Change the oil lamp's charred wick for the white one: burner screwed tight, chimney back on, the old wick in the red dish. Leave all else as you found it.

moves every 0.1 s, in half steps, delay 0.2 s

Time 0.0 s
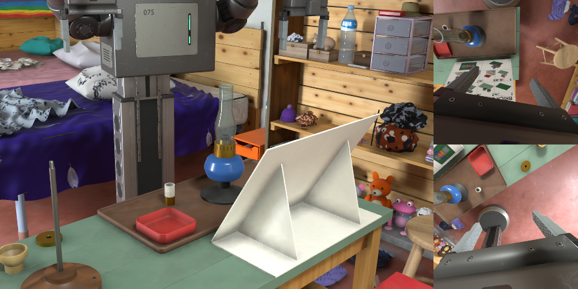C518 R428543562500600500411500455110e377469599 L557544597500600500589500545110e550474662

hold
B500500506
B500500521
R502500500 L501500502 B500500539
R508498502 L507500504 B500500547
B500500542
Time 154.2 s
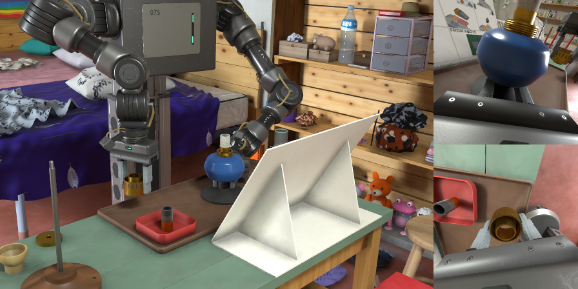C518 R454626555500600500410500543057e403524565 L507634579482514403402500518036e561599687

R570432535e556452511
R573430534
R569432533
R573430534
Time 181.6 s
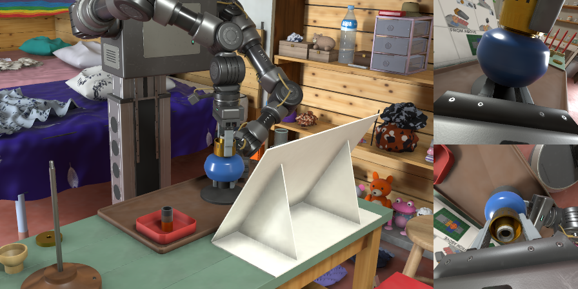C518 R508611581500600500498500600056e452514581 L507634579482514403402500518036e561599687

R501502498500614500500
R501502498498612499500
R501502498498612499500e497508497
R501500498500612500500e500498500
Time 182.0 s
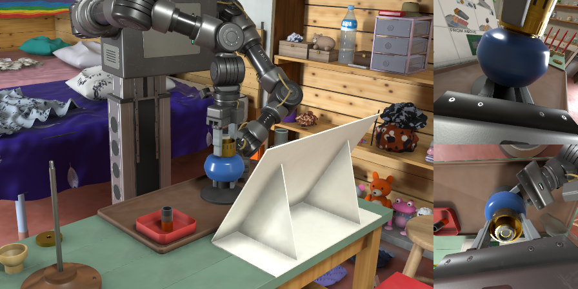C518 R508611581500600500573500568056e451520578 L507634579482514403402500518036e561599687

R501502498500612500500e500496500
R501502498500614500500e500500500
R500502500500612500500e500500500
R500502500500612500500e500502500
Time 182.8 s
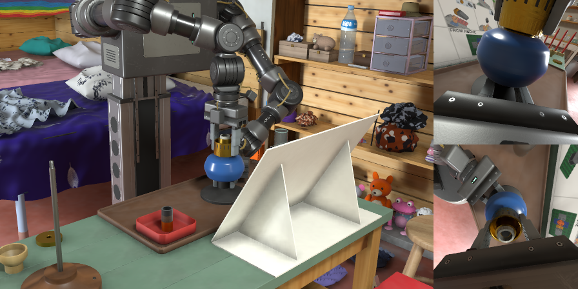C518 R507612581500600500561500421056e451520578 L507634579482514403402500519036e561599687

R501500498500612500500e502500501
R501500498500612500500e500500500
R501500498500614500500e502502501
R501500498500606500500
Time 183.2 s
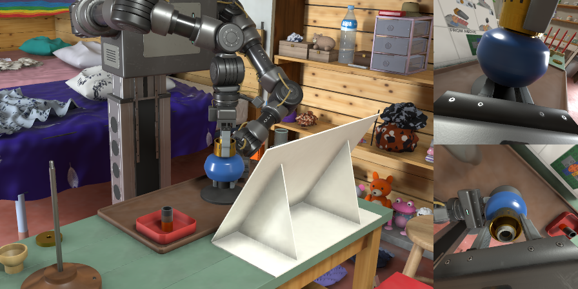C518 R507612581500600501473501404056e451520578 L507634579482514403402500519036e561599687

R501500498498568499500
hold
hold
hold
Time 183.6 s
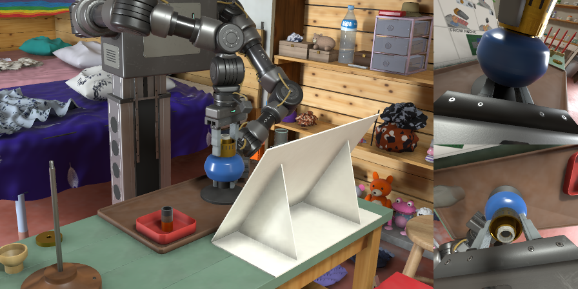C518 R508612581500600500430500429056e450522578 L507634579482514403402500519036e561599687

hold
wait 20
R501500498499500502516
hold
hold
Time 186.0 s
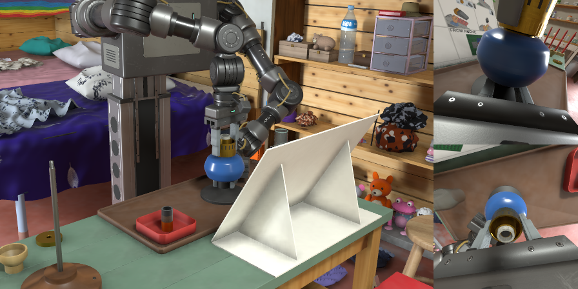C518 R508612581500600501430500429056e450522578 L507634579482514403402500519036e561599687

hold
R499502502500498500500
R499502502500464500500
R500500500500418500500e504478506
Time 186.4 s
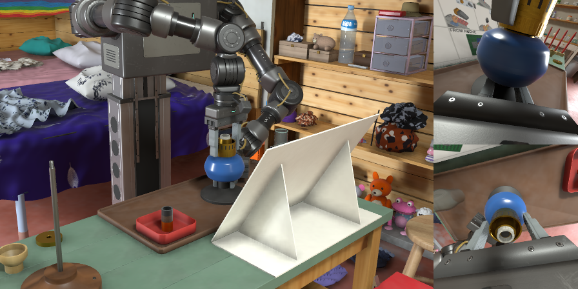C518 R507612581500600500430500428072e451522578 L507634579481514403402500519036e561599687

R503498499500394500500
R502500501500388500500
R500502500500388500500e503476508
R500500500500386500500
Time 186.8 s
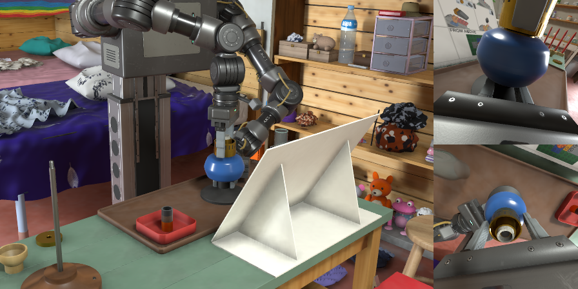C518 R508612581500600500492500400072e452518579 L507634579481514403402500519036e561599687

R501498498500388500500e510468514
R503500499500388500500
R500502500500386500500
R501502498500388500500e503494503
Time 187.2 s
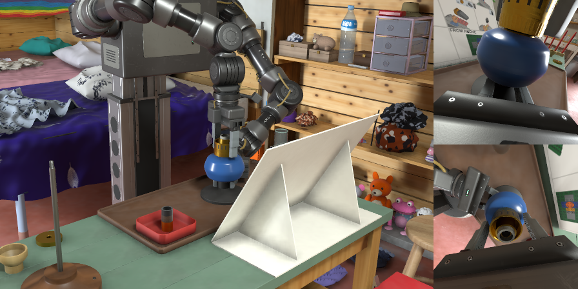C518 R508611581500600500569500427072e453512582 L507634579482514403402500519036e561599687

R501500498502388501500e499504497
R501500498502388501500
R501502498500386500500e500500500
R501500498500386500500
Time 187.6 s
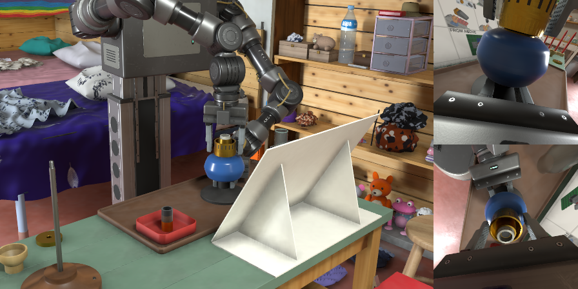C518 R507612581500600500600500501072e454510582 L507634579481514403402500519036e561599687

R501500498500388500500e500500500
R500500500500388500500e497504497
R501502498500388500500
R501500498500386500500e500500500
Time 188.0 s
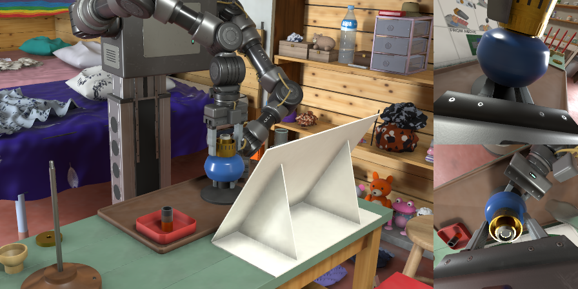C518 R507612581500600500567500575072e454511582 L507634579482514403402500519036e561599687

R502500501500388500500
R500502500500388500500e498500499
R501500498500388500500e497504497
R501500498502392501500
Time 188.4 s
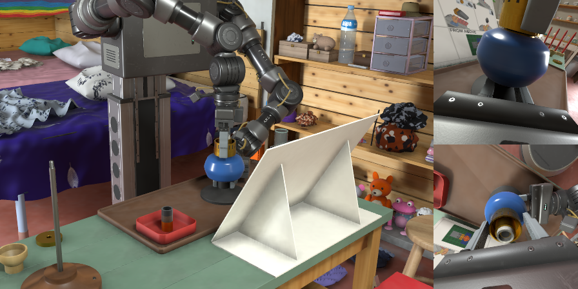C518 R508612581500600499489501599072e454510583 L507634579482514403402500519036e561599687

R501500498502426501500
R501500498500468500500
R501502498
R501502498500500500460
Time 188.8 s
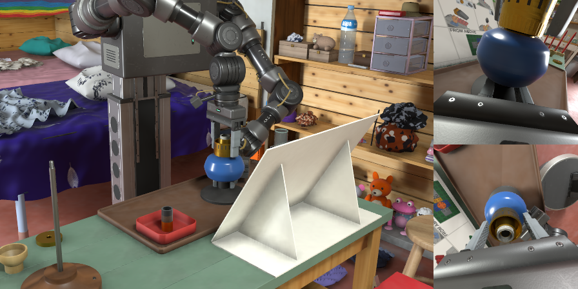C518 R507611581500600500439500579072e454509583 L507634579482514403402500519036e561599687

R500502500500502500460
R500500500500500500460
R502500501500500500460
R502500501502504501490
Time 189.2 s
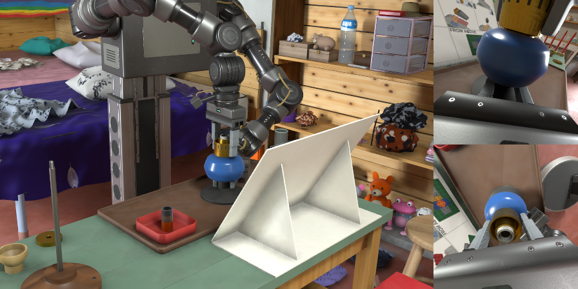C518 R507612581500600500439500579057e454509583 L507634579482514403402500519036e561599687

R500500500502538501490
R500500500500580500490
R500500500500606500500
R500500500500612500500
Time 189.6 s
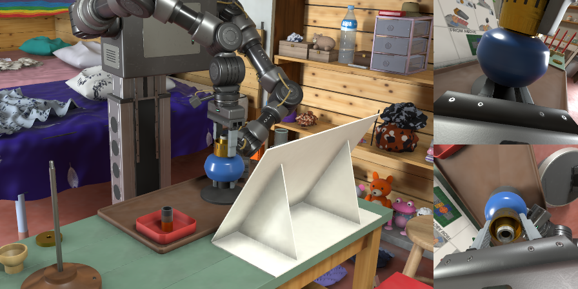C518 R507612581500600500464500593057e453511582 L507634579482514403402500519036e561599687

R501500498500614500500
R503500499500612500500
R501500498500614500500
R501500498498614499500
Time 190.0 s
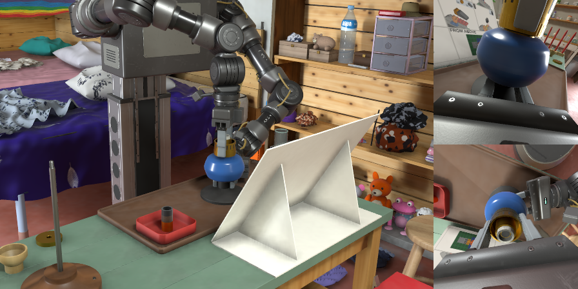C518 R507612581499600500545500589057e452517580 L507634579482514403402500519036e561599687

R501500498498612499500e497508497
R501500498500612500500
R500502500500612500500e498498499
R500502500500612500500
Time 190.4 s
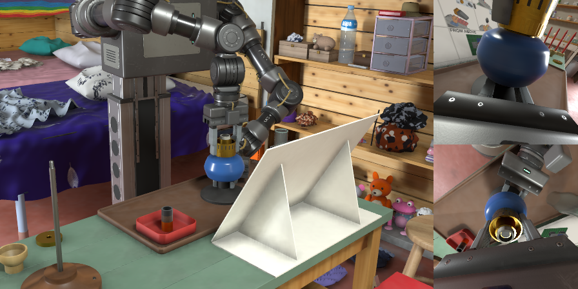C518 R508612581500600500596500527057e451521578 L507634579482514403402500519036e561599687

R500500500500612500500e498498499
R500500500500614500500e500500500
R500500500498612499500e498498499
R500500500498614499500e500498500
